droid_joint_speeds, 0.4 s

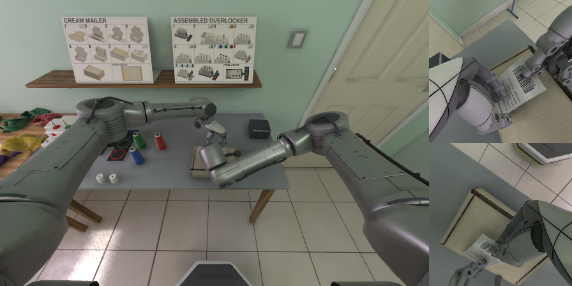R joints 73 30 -98 117 37 -83 -62, 589 -18 880, 91 -6 -41, -41 3 -91, 0, tips 18 44 134, 18 56 135, 7 48 68, -11 47 60. L joints 78 29 -82 76 103 -58 -33, 661 3 876, -10 21 -97, 1 98 21, 28, tips 15 -28 134, 25 -72 136, 7 -73 135, -11 -73 131. Torso joints 749. Base. Head 0 46. Camera 138 1 1449, 69 0 -72, 0 -100 0

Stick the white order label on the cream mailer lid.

[0.00, 0.00, 0.00, 0.00, 0.00, 0.00, 0.00, 1.00, 0.011, 0.069, -0.043, 0.017, -0.069, -0.049, 0.000, 0.000, 0.003, 0.000, -0.003, 0.002, -0.05, -0.07, -0.01, -0.07, -0.04, 0.03, -0.02, 0.73, 0.000, 0.000, 0.000, 0.000, 0.000, 0.000, 0.000, 0.000, 0.000, 0.000, 0.000, 0.000, 0.000, 0.000, 0.000, 0.000, 0.00, 0.00]
